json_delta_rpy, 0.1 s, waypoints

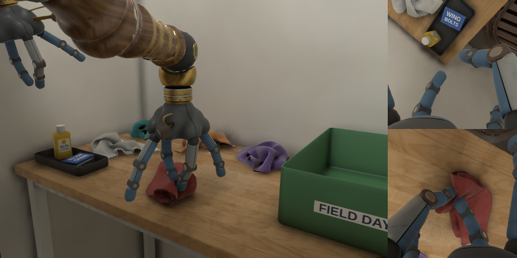R 374 -107 49, -1 -1 -100, 43 90 -1, 1, tips 0 -6 180, 116 0 177, 0 14 176, -115 0 177. L 319 300 257, 26 0 -97, -17 -98 -4, 41, tips 0 30 179, 146 0 158, 0 -30 179, -144 0 160. Base. Camera -181 -481 339, 83 50 -25, 52 -86 0

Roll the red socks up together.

{"right": {"position": {"x": 4.4, "y": 3.8, "z": 5.5}, "rotation": {"roll": -3.0, "pitch": 1.4, "yaw": -2.1}, "thumb": {"thumb_x": 0.0, "thumb_y": 25.3, "thumb_z": -17.9}, "index": {"index_x": 0.4, "index_y": 0.0, "index_z": -0.2}, "middle": {"middle_x": -0.2, "middle_y": -29.1, "middle_z": -19.4}, "ring": {"ring_x": -0.1, "ring_y": 0.0, "ring_z": -0.1}}, "left": {"position": {"x": 0.0, "y": 0.1, "z": -0.1}, "rotation": {"roll": -0.1, "pitch": -0.1, "yaw": -0.3}, "grip": 0.20, "thumb": {"thumb_x": 0.0, "thumb_y": 0.1, "thumb_z": 0.1}, "index": {"index_x": 0.0, "index_y": 0.0, "index_z": 0.1}, "middle": {"middle_x": 0.0, "middle_y": -1.1, "middle_z": -0.4}, "ring": {"ring_x": -3.3, "ring_y": 0.0, "ring_z": -3.2}}, "base": {"forward": 0.0, "left": 0.2, "turn_left": 0.0}}
